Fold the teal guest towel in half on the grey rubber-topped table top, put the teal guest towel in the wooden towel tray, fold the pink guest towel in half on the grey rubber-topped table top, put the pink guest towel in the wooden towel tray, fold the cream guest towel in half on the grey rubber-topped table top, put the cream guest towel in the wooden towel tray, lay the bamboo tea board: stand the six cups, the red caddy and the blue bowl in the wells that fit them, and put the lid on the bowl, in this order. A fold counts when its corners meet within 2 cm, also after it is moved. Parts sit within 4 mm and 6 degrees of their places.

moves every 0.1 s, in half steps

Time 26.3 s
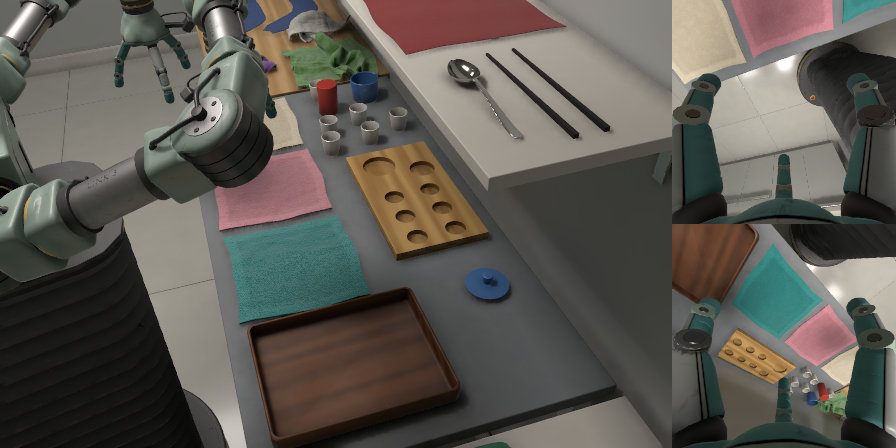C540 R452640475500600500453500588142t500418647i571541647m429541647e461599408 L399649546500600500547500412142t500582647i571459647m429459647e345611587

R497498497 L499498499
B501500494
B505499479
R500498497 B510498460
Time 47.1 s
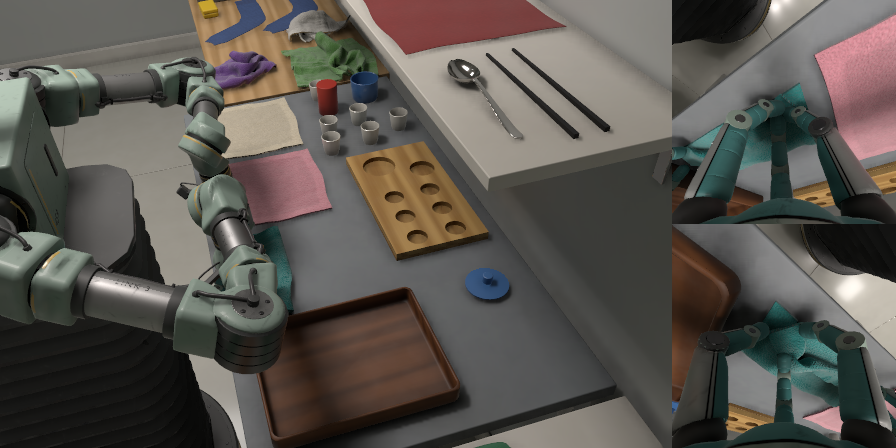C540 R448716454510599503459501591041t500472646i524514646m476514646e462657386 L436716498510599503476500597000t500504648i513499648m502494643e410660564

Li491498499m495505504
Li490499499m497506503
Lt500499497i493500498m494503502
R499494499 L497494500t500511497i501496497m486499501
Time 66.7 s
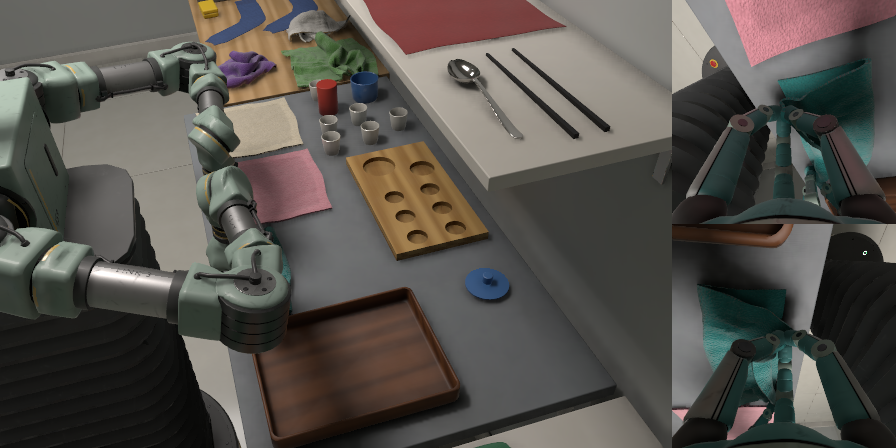C540 R441715457493600501402493518000t500494648i505503648m490507648e463652389 L430715496494600497591507540001t500507648i508495648m492495648e412652564

hold
hold
R499496499501498499500 L499494501
R499492499500496497500 L499490501501502499500
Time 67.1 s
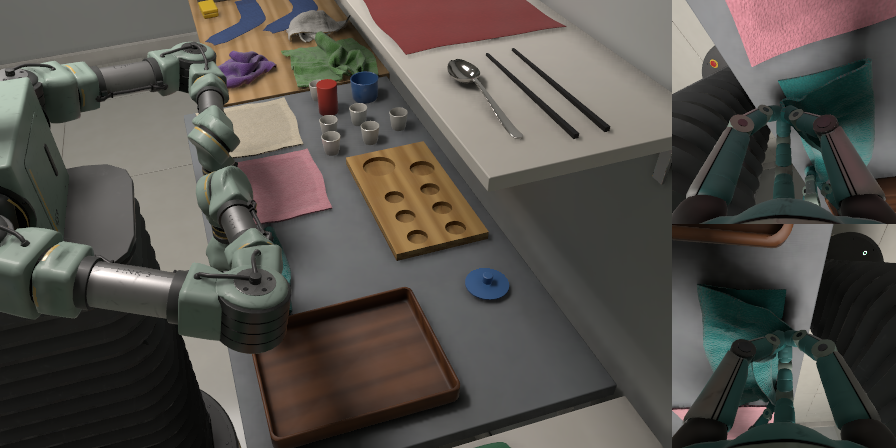C540 R441715457493600501402493517000t500494648i505503648m490507648e463652389 L430715496494600497591507540001t500507648i508495648m492495648e412652564

R502488496500494497500 L501482501
R502482496499490496500 L503476503502504496500
R505476493499486496500 L505466506503506495500
R506470492500482494500 L509460508503508492500
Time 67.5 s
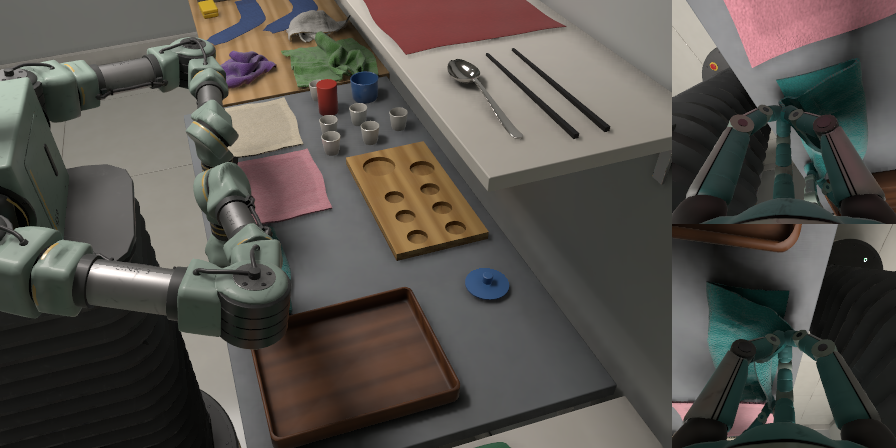C540 R442712457495600501401495512000t500495648i505503648m490507648e464649389 L431712497496600498592505538001t500507648i508495648m492495648e412650565

R509464492500480494500 L515456511503510492500
R512462492499478493500 L520454514502510493500
R520460493499476493500 L526454517502508496500t500479488
R527460495500476494500 L533456519502508496500m524515483
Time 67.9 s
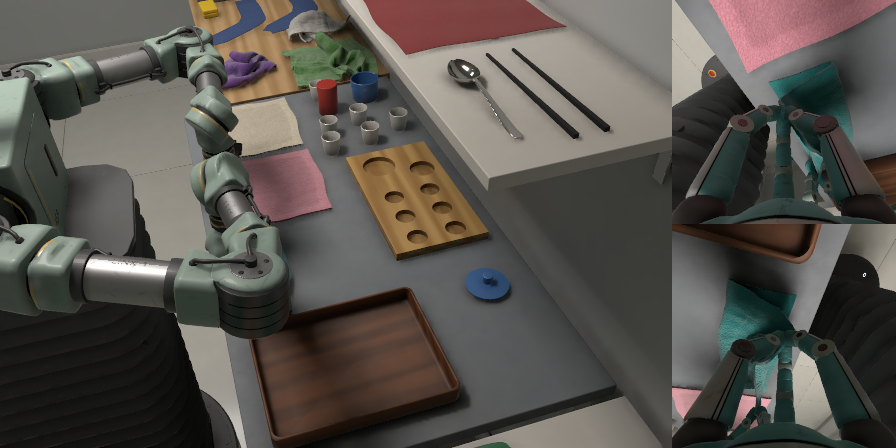C540 R444707455499600500400499500000t500495648i505503648m490507648e464644389 L435705499499600499594501534001t500507648i508495648m492495648e412644566

R536460495500476497500 L538460519501508499500
R543462497500476497500 L541464520
R550462499500476497500 L544466520500506500500
R555462499500478500500 L545468521500506500500
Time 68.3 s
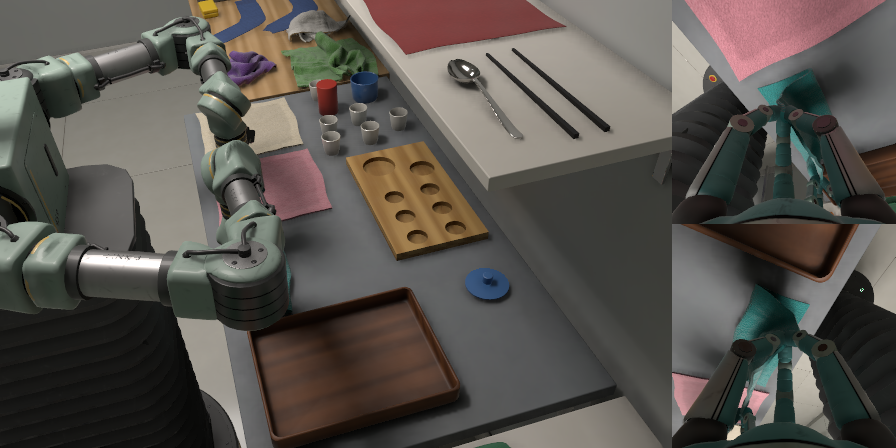C540 R451701455500600500401500487000t500495648i505504648m490507648e465637387 L442700502500600500595501530001t500507648i508495648m492495648e412639566

R557464501500478500500 L547468520
R558466502500480500500 L548472521499504501500
R559470504500482503500 L550476520498504504500
R562474507498486504500 L551480519
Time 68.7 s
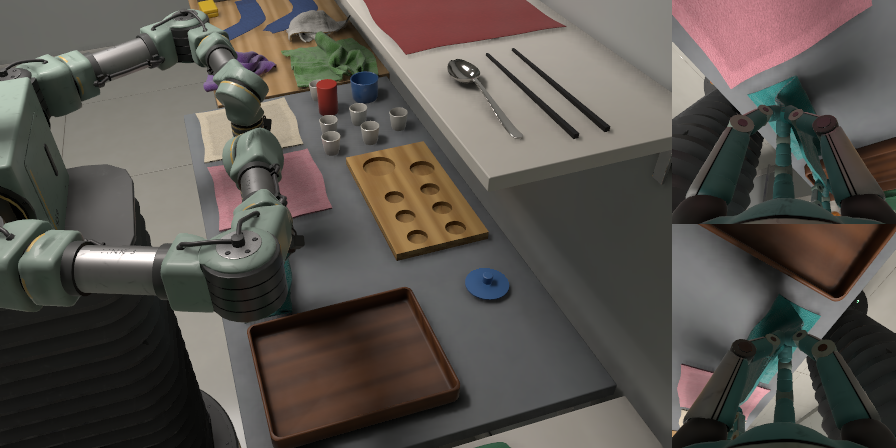C540 R461697455499600500403499477000t500495648i505504648m490507648e464632386 L450696506498600499596502528001t500507648i508495648m492495648e413635566

R563478508498490507500 L553484520498502507500
R565482510498494507500 L553488520499500508500
R565488510498496510500 L554490522498500510500
R566490511496498511500 L555492520498500510500
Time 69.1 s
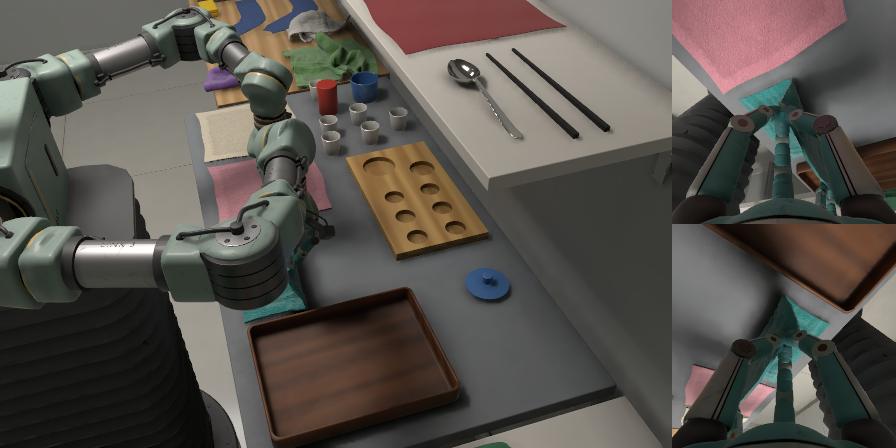C540 R471694457494600499404494473000t500495648i505504647m490507648e464629388 L458694508494600498596507527001t500507648i507495648m494493648e415632563

R565492510496500511500 L553494520498500510500
R560492511495500510500 L548496519498500510500
R550494509497500508500 L541496517498500507500
R539496505 L532496515498500507500
